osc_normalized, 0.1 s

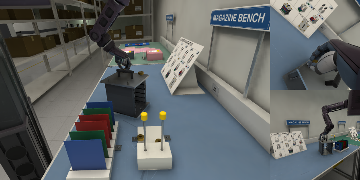R 383 9 184, 1 1 -100, 87 -50 1, 7, tips 20 33 102, 20 49 104, 6 56 106, -9 36 47, -18 35 42. Base. Camera 78 -677 415, 43 80 -43, 87 -49 -6

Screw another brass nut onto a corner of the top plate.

[-0.001, -0.004, 0.000, -0.001, -0.001, -0.012, 1.00, 0.000, 0.000, 0.000, 0.000, 0.000, 0.000, 0.000, 0.000, 0.000, 0.000, 0.000, 0.000, 0.000, 0.000, 0.000, 0.000, 0.000, 0.000]
